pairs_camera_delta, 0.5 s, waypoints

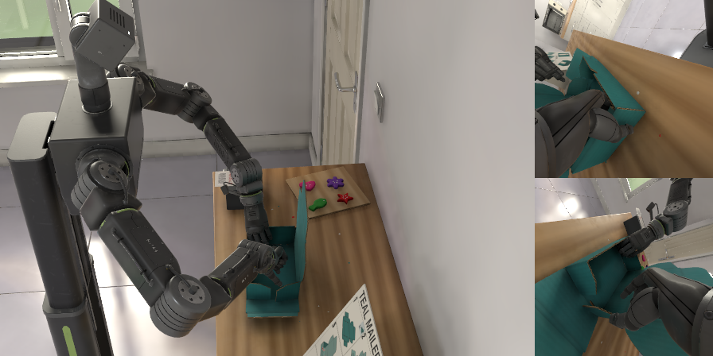R 27 247 1831, 44 70 57, -8 -60 80, 18, tips 13 18 105, 13 61 106, 5 37 62, -8 34 55, -18 33 50. L -22 172 2052, 28 64 72, 2 -75 66, 3, tips 14 -36 104, 20 -52 105, 4 -51 103, -10 -49 101, -23 -49 92. Base. Camera 1397, -2 -80 -60

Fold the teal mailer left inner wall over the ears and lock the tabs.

R: position x=+6 y=+35 z=+22 rotation rx=+0.2 ry=+2.9 rz=+2.7 grip=+1 thumb thumb_x=+0 thumb_y=+0 thumb_z=+0 index index_x=+0 index_y=+0 index_z=+0 middle middle_x=+0 middle_y=+0 middle_z=-1 ring ring_x=+0 ring_y=+0 ring_z=+0 little little_x=+0 little_y=+0 little_z=+0 | L: position x=+0 y=+0 z=+0 rotation rx=+0.2 ry=+0.1 rz=+0.1 grip=-3 thumb thumb_x=+0 thumb_y=-32 thumb_z=-20 index index_x=-3 index_y=+21 index_z=-10 middle middle_x=+0 middle_y=+5 middle_z=-2 ring ring_x=+1 ring_y=+5 ring_z=-2 little little_x=+0 little_y=+1 little_z=+0 | base forward=+0 left=+0 turn_left=+0.0
